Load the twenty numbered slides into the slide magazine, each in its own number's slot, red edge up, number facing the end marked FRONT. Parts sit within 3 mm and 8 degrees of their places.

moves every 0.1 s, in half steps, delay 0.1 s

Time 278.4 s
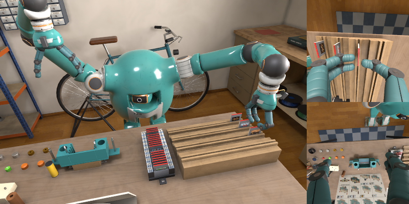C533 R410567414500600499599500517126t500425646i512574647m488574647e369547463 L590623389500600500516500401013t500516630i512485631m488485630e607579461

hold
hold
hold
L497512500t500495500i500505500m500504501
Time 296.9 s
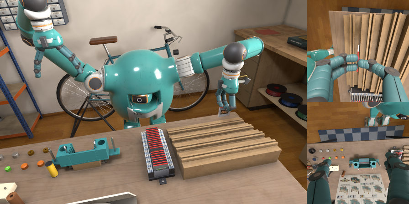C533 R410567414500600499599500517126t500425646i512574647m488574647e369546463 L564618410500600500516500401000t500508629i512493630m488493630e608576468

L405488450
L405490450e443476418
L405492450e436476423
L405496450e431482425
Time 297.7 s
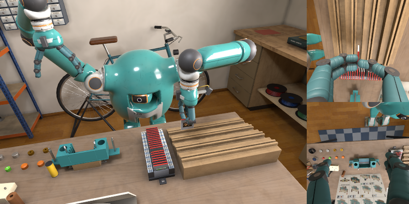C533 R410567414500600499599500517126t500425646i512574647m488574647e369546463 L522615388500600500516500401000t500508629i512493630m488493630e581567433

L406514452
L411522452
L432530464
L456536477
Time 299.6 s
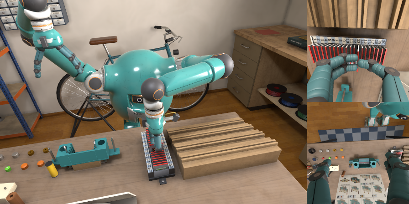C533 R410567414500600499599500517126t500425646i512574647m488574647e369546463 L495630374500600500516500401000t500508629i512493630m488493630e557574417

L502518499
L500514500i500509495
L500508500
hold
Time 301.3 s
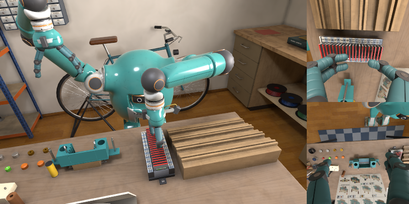C533 R410567414500600499599500517126t500425646i512574647m488574647e369546463 L496620376500600500516500401043t500531630i512470630m488471630e557571418

L518422545
L518436545t500500499
L517454535
L510470523
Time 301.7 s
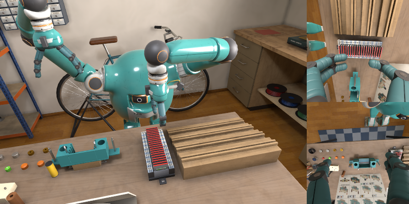C533 R410567414500600499599500517126t500425646i512574647m488574647e369547463 L500604385500600499516499401045t500532630i512469630m488469630e561562425

L505486512
hold
L500500500
hold
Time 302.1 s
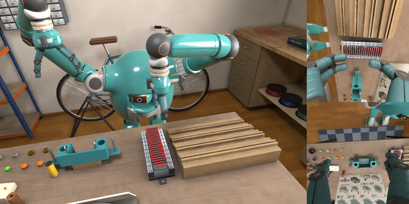C533 R410567414500600499599500517126t500425646i512574647m488574647e369547463 L501601387500600499516500401045t500532629i512469630m488469630e562560427

hold
hold
hold
hold
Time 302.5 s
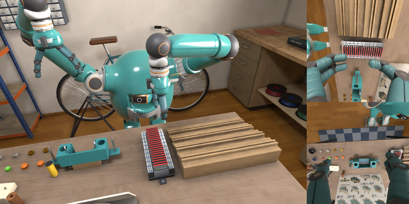C533 R410567414500600499599500517126t500425646i512574647m488574647e369547463 L501601387500600500516500401045t500532629i512469630m488469630e562560427

hold
hold
hold
hold
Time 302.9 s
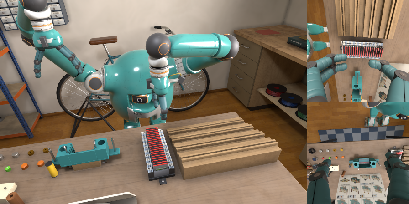C533 R410567414500600499599500517126t500425646i512574647m488574647e369547463 L501601387500600500516500401045t500532629i512469630m488469630e562560427

hold
hold
hold
hold
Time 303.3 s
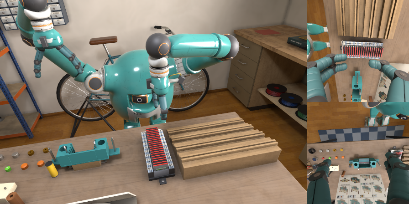C533 R410567414500600499599500517126t500425646i512574647m488574647e369547463 L501601387500600500516500401045t500532629i512469630m488469630e562560427

done
